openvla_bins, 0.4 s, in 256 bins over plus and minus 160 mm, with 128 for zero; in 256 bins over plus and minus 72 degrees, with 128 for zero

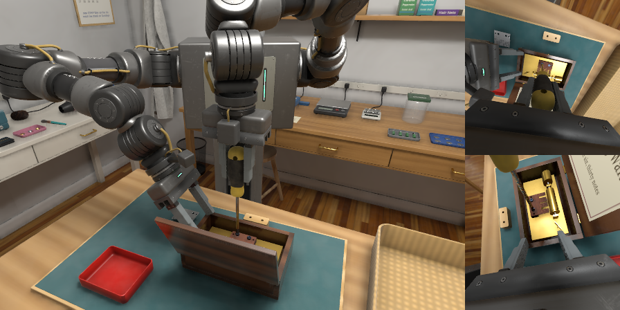R -68 137 613, 54 82 19, -37 43 -82, 59. L 8 32 532, 2 89 46, 92 17 -35, 33. Camera 488, -1 -88 -47

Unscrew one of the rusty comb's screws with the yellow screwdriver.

128 128 128 128 128 128 138 130 127 129 127 49 86 1
